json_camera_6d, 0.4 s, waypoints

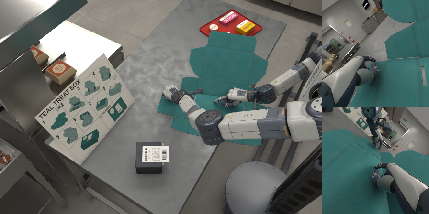R 341 -6 1453, -24 47 85, -88 -48 2, 0, tips 33 78 95, 30 112 121, 5 40 64, -10 37 59, -22 37 54. L 56 -46 1480, -9 42 91, 42 84 -35, 0, tips 33 -78 95, 29 -112 120, 6 -40 64, -10 -37 59, -22 -37 55. Base. Camera 2010, 0 -58 -81
{"right": {"position": [0.341, -0.006, 1.453], "rotation": [-0.415, 0.739, -0.530, -0.877, -0.479, 0.019], "gripper": 0.000, "thumb": [0.033, 0.078, 0.095], "index": [0.030, 0.112, 0.121], "middle": [0.005, 0.040, 0.064], "ring": [-0.010, 0.037, 0.059], "little": [-0.022, 0.037, 0.054]}, "left": {"position": [0.056, -0.046, 1.480], "rotation": [0.904, -0.348, 0.247, 0.418, 0.840, -0.345], "gripper": 0.000, "thumb": [0.033, -0.078, 0.095], "index": [0.029, -0.112, 0.120], "middle": [0.006, -0.040, 0.064], "ring": [-0.010, -0.037, 0.059], "little": [-0.022, -0.037, 0.055]}, "base": [0.000, 0.000, 0.000]}

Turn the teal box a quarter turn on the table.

{"right": {"position": [0.351, -0.027, 1.474], "rotation": [-0.210, 0.799, -0.563, -0.950, -0.302, -0.074], "gripper": 0.000, "thumb": [0.033, 0.078, 0.095], "index": [0.026, 0.101, 0.124], "middle": [0.005, 0.040, 0.065], "ring": [-0.010, 0.037, 0.059], "little": [-0.022, 0.037, 0.054]}, "left": {"position": [0.045, -0.008, 1.456], "rotation": [0.905, -0.349, 0.244, 0.418, 0.836, -0.356], "gripper": 0.001, "thumb": [0.032, -0.078, 0.094], "index": [0.027, -0.106, 0.123], "middle": [0.006, -0.040, 0.064], "ring": [-0.010, -0.037, 0.059], "little": [-0.022, -0.038, 0.055]}, "base": [0.000, 0.000, 0.000]}
